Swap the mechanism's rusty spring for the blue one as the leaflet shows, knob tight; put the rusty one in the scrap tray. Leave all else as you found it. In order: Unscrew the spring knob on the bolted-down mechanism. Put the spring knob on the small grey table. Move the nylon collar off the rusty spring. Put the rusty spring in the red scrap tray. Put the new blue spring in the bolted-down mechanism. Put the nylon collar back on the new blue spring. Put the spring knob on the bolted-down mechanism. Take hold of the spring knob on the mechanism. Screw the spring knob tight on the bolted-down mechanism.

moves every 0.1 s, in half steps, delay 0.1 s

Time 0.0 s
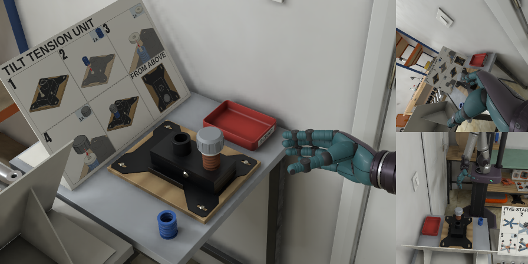C540 R529648412401510505507528596096t515488623i521606624m504606625r487607622l472604602e581555353

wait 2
Ri501500500r500489501l500498501
Ri502500500m501500500r500458494l502476507
Rm502500500r502436467l506446496
Rm502500500r503448447l507438468
Ri501500500r502475456l504461454
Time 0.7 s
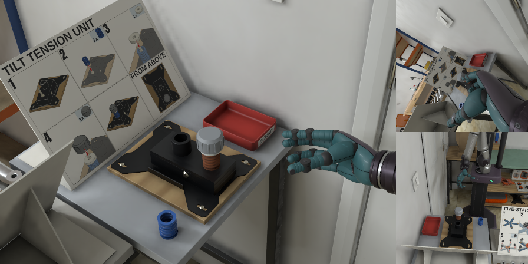C540 R529648412401510505507528596096t515488623i523605624m505606625r488564615l474579609e581555353

Rl502488462
hold
Rr500501495l501500494
R496504508504500500500r500500498l500500498
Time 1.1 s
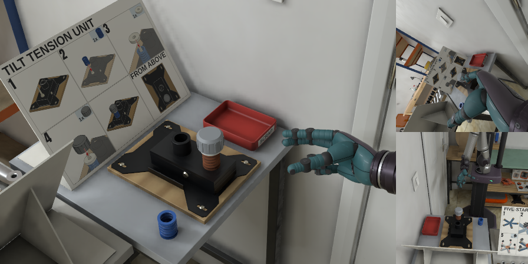C540 R529648412401510505507528596096t515488623i524605624m506606625r490539571l479539562e581555353

R493512524510500501500r500500498
R483524551520502503500r500500498
R474538578526504503500r500500498
R467542598526510501500
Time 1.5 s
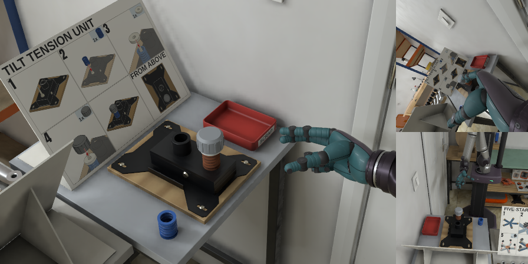C540 R528649416401510505507523597096t515488623i524605624m506606625r490540568l478539560e584558361

R462540606518514497500r500501499
R458526609504518492500
R456514607491522486500
R458502601479522481500
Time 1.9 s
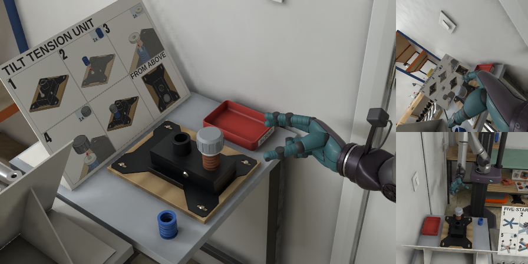C540 R522656434401510513514512598096t515488623i524605624m506606625r490540566l478539560e586568381

R459494590473522479500
R462488578469520478500
R466484566467520476500
R469482558466518474500
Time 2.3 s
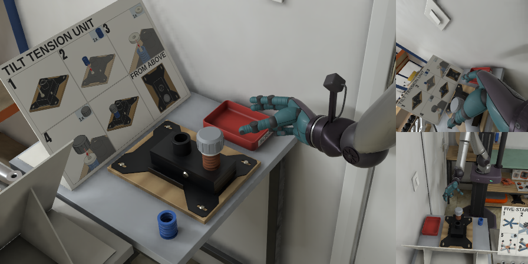C540 R515658451405523522527523593096t515488623i524605624m506606625r490540566l478539560e579565379

R471482550466518474500
R472484544468516474500
R474486538468514474500
R476486533468512472500
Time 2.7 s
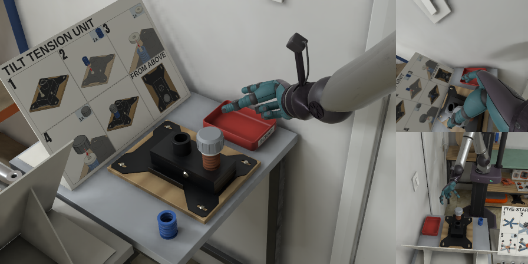C540 R509656461413542525541536584096t515488623i524605624m506606625r490540566l478539560e573561372

R476486529468512470500
R475488523470512470500
R475490517472512468500
R479492511472512468500
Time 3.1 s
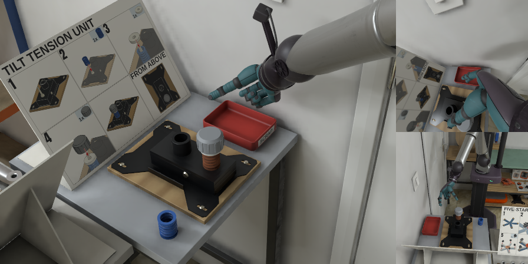C540 R505655467423561521554543573096t515488623i524605624m506606625r490540566l478539560e564561371

R478492507474512465500
R480496501476512465500
R478498497478510463500
R479502489480510461500
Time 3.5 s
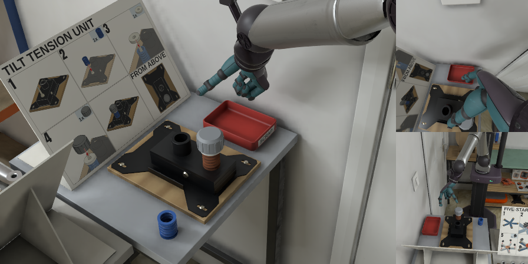C540 R502654468438577515567541562096t515488623i524605624m506606625r490540566l478539560e555563373

R479502483482510461500
R479506477484508461500
R480508471486508461500
R480512465488508459500
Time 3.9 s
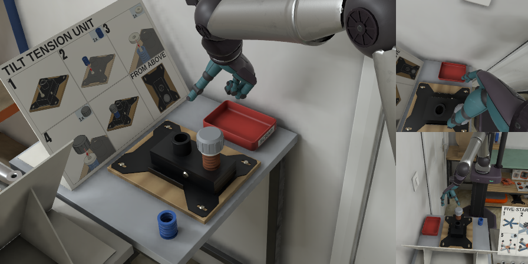C540 R499655466459591508579531553096t515488623i524605624m506606625r490540566l478539560e545568376

R482514461490510459500
R482514459492510460500
R486514461492508462500
R488512465494506468500
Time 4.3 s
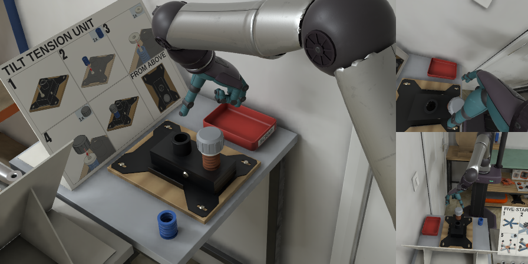C540 R496658459483598503587514547096t515488623i524605624m506606625r490540566l478539560e534574377

R492510472497504476500
R495506482497504484500e480518507
hold
hold
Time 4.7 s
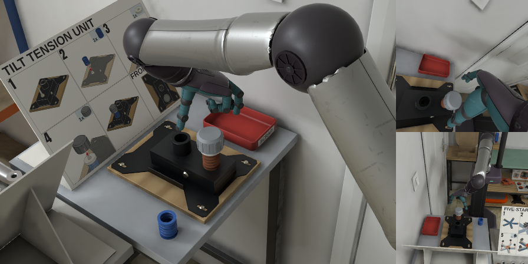C540 R494660454499600501590501544096t515488623i524605624m506606625r490540566l478539560e528578377

R504500500500500500500
hold
Rt500501500i500499500m500499500
R504508498t500512501i500485501m500488500
